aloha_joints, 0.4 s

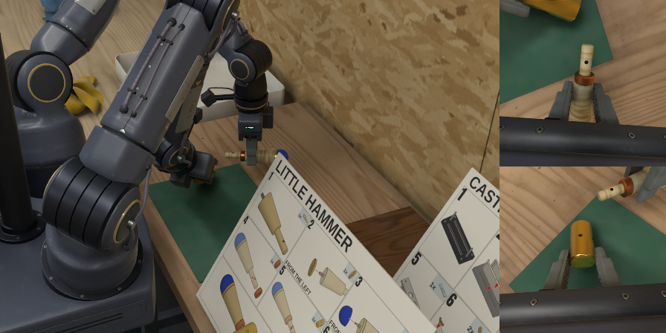R joints -40 58 4 129 22 -38 149, 344 112 43, 46 47 -76, 71 -70 0, 31. L joints 12 50 31 103 -61 53 29, 470 122 56, 5 1 -100, 47 88 3, 26. Torso joints 576. Base. Camera -95 -1051 917, 36 75 -56, 91 -42 2
[0.209, 0.869, 0.550, 1.799, -1.071, 0.925, 0.513, 0.23, -0.702, 1.020, 0.071, 2.246, 0.387, -0.655, 2.607, 0.29, 0.576, 0.000, 0.000, 0.000]

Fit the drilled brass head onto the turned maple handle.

[0.138, 0.886, 0.488, 1.931, -1.196, 0.789, 0.728, 0.00, -0.356, 1.228, 0.072, 2.275, -0.323, -1.050, 2.628, 0.00, 0.576, 0.000, 0.000, 0.000]
